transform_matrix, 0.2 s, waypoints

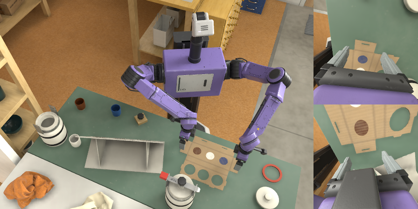R 403 -73 77, 0 0 -100, 89 -45 0, 94. L 541 193 77, 0 0 -100, 89 -46 0, 94. Base. Camera 1181 -272 1485, -59 3 -81, 6 100 0
right matrix: 0.453 0.892 -0.004 0.403 0.892 -0.453 -0.003 -0.073 -0.005 -0.002 -1.000 0.077; gripper: 0.094
left matrix: 0.459 0.888 0.000 0.541 0.888 -0.459 0.000 0.193 0.000 0.000 -1.000 0.077; gripper: 0.094
base: 0.000 0.000 0.000

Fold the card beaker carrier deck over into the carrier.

right matrix: 0.453 0.891 -0.004 0.404 0.891 -0.453 -0.003 -0.072 -0.005 -0.002 -1.000 0.065
left matrix: 0.458 0.889 0.000 0.540 0.889 -0.458 0.000 0.194 0.000 0.000 -1.000 0.065
